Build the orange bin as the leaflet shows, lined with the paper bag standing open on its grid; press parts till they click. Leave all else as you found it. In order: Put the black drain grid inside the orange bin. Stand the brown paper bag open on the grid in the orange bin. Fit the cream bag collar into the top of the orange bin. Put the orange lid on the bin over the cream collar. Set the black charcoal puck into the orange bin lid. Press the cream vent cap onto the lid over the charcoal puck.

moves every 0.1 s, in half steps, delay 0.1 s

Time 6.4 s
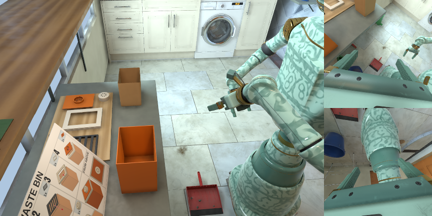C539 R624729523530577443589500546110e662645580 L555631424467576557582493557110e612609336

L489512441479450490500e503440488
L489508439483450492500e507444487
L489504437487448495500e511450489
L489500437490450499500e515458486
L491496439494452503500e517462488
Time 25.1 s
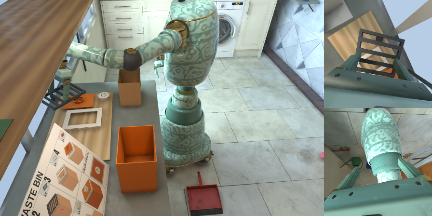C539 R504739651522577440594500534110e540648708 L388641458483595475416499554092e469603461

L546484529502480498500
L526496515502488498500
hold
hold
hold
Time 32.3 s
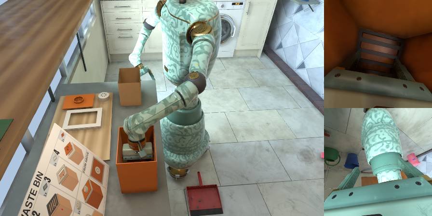C539 R474739622550577459564500577110e475648690 L476691387502596471400500491092e531620445

L500500500500500500490
L500498500500500500490
L500498502500500500490
hold
L502500500
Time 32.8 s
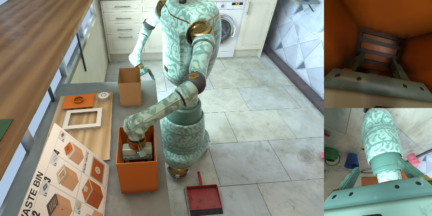C539 R474739622550577459564500577110e475648690 L475691388502596471400500491072e531620445

hold
hold
hold
L500468502
L500434500
L502404500
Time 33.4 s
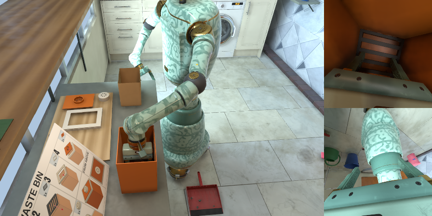C539 R474739622550577459564500577110e475648690 L475687388502596471400500492072e533617444

L500390500
L500384500
L500384500
L502386500
L500392502502500500497
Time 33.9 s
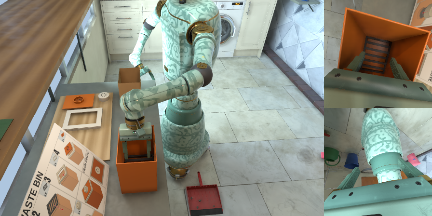C539 R474739622550577459564500577110e475648690 L476661387502596470400500492072e535608442

L497410508502502500500
L492430521500506500485
L484450552502514498500
L479464583502524498483
L474478604504530500500
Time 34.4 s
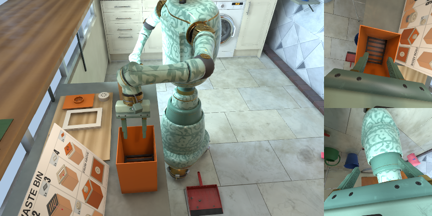C539 R474739622550577459564500577110e475648690 L473639395501596472400500499040e537599442

L475488614506534499493
L475496618506536499500
L477500617504536498500
L479502617504536498500
L479504619506536497500
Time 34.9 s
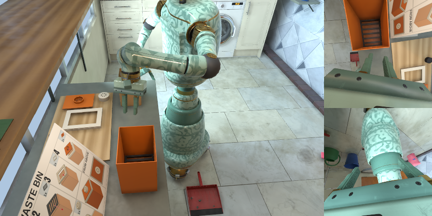C539 R474739622550577459564500577110e475648690 L467636421494597475403501526030e541599442

L481506621506536497500
L481506619504536498500
L481506621504536500500
L483508621504536500500e466494506
L484510623504536498500
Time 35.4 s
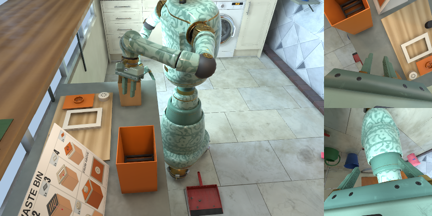C539 R474739622550577459564500577110e475648690 L462637451488597479417502555030e536599442

L485508620504536498500
L485510620504536498500
L486510622504536498500
L486512622504536498500
L487512620504534500500
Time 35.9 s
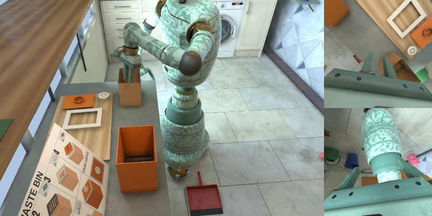C539 R474739622550577459564500577110e475648690 L458640485485598486441502580030e519598447

L487512620504534500500
L487512620504532498500
L487514620504532498500
L487518620504534500500
L489520616504532500500
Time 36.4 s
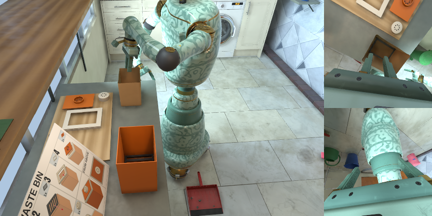C539 R474739622550577459564500577110e475648690 L455643516483598492467502594030e498599460

L490522608504530500500
L490526588502528500500
L493526559502522500500
L497518530502512500500
hold
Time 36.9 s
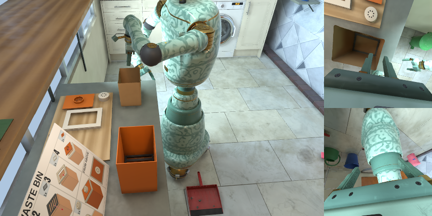C539 R474739622550577459564500577110e475648690 L452650538483599498490501600030e486603472

hold
hold
L504516496500502500500
L505532493
L505542493
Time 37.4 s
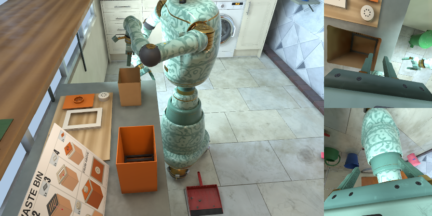C539 R474739622550577459564500577110e475648690 L452651538483598498491500600030e486604471

L504544498
L502544500
L500542500
L500542500
L500538500
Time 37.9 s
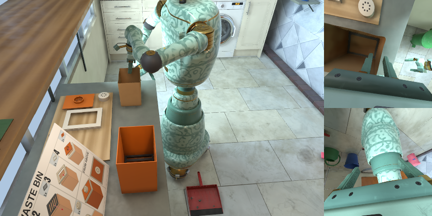C539 R474739622550577459564500577110e475648690 L453663537483598498491500600030e487612471

L502524500
hold
hold
hold
L500498500500502500470
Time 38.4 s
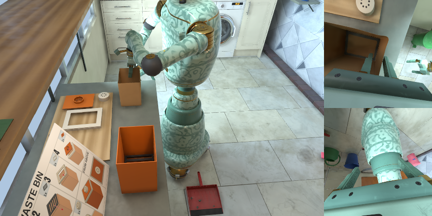C539 R474739622550577459564500577110e475648690 L453668537483598498491500600030e488614471

hold
L500500500500500500500
hold
hold
hold
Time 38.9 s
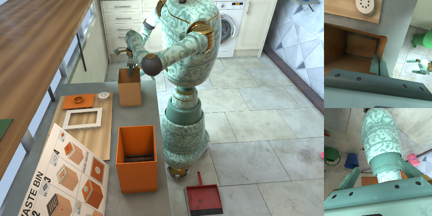C539 R474739622550577459564500577110e475648690 L453668537483598499492500600002e488614470

hold
hold
L502500500
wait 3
L500480502490500499500
L500456502478500499500
L500436504468500498500
L501430506465500496500
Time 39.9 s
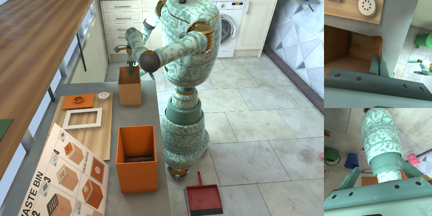C539 R474739622550577459564500577110e475648690 L453664537483598492492507599002e485608474

L500434504470500497500
L502440498478500499500
L506442481486500500500e505452506
L508442463
L512446442
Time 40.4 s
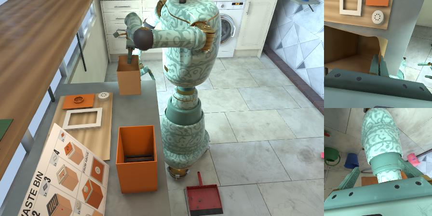C539 R474739622550577459564500577110e475648690 L453646536485594469493530595002e481588482

L514450428498500498500
L515458420496500498500
L517462416496498498500
L514466414496496500500
L514468414496496500500
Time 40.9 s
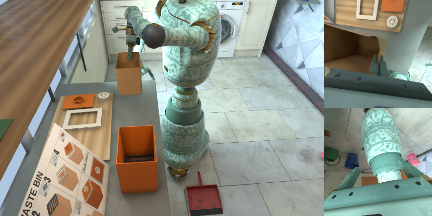C539 R474739622550577459564500577110e475648690 L457634516485593467492532595002e495580467

L512470414496498498500
L512472412496498498500
L512474412496496500500
L512476412496496500500
L512478412496496498500
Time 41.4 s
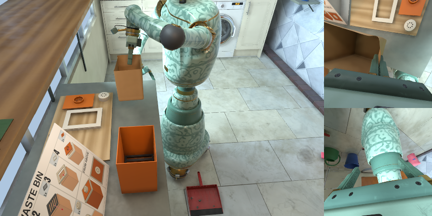C539 R474739622550577459564500577110e475648690 L460627494486593465490534594002e513577455

L512478412496496498500
L512480412496496500500
L512480410496498500500
L512482410496498500500
L512484410496498500500
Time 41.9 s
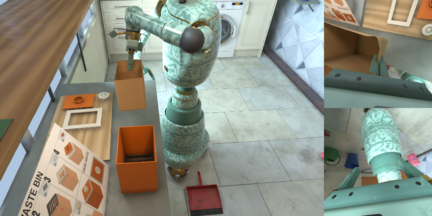C539 R474739622550577459564500577110e475648690 L463623473488592463488536593002e527577449

L512484410494498499500
L512484410
L512486410496498500500
L514488410496498500500
L514490410496500500500
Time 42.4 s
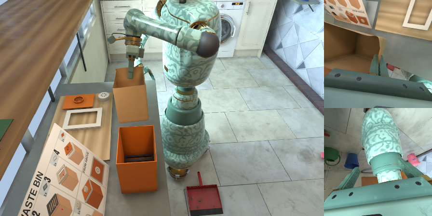C539 R474739622550577459564500577110e475648690 L466619447489591460486538591002e541580445

L514490412496502500500
L514492410496502498500
L514492410496504498500
L516496410496504500500
L516498414494506501500
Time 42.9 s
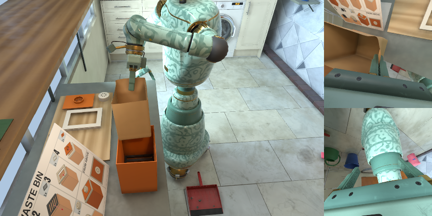C539 R474739622550577459564500577110e475648690 L470617426489590459488540591002e546583444

L516500426494506501500
L512502444496506500500
L505500471498504500500
L503500490498502500500
L500498500
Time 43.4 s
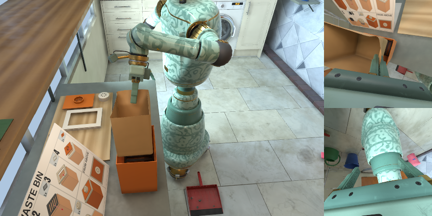C539 R474739622550577459564500577110e475648690 L473617409486589457493542590002e550586443

hold
hold
hold
hold
hold
hold
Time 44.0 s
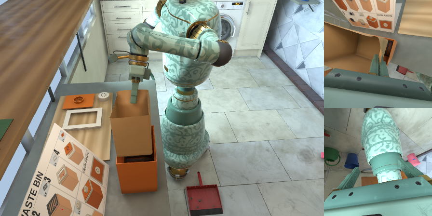C539 R474739622550577459564500577110e475648690 L473617409486589457493543590002e550586443

L500512502
L498524504
L499528506
L499524510
L500516518
L499510526
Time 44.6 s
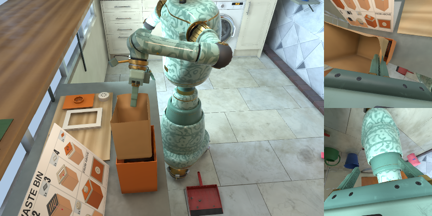C539 R474739622550577459564500577110e475648690 L472622411486589456493543590002e550588443

L499510526
L500516520502500500500
L501526506508500499500
L501534494512500501500
L502540486516500502500
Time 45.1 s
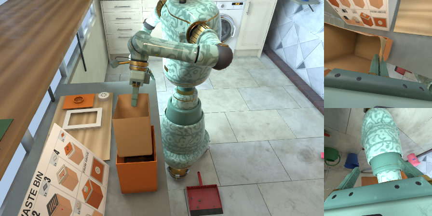C539 R474739622550577459564500577110e475648690 L472627415486590459493540591002e551590442

L502542482523500503500
L502546480527500503500
L502550480528500503500
L502558482528500503500
L502560486527500503500
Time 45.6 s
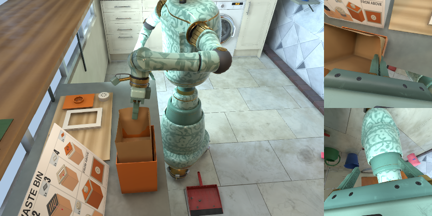C539 R474739622550577459564500577110e475648690 L473638411485596478492521597002e550593442

L503564492524500501500
L502564496520500502500
L500560500514500502500
L500552500508500501500
L502546500
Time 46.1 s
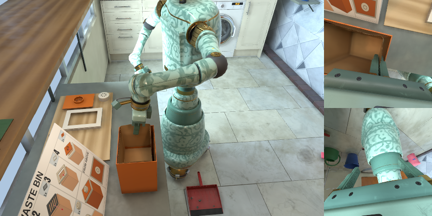C539 R474739622550577459564500577110e475648690 L473656409483598498492501600002e547599441

L500544500
L500526502
hold
hold
hold
